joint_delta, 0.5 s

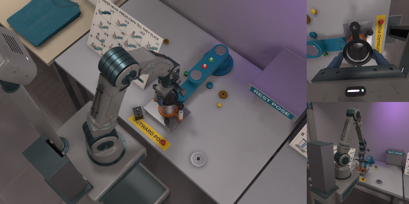R joints 24 13 20 134 -8 34 91, 404 -39 182, 0 0 -100, -100 0 0, 91. Torso joints 563. Base. Camera -160 -522 1555, 32 33 -89, 68 -73 -3

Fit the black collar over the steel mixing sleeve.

R512520515506474478525490 B500500500
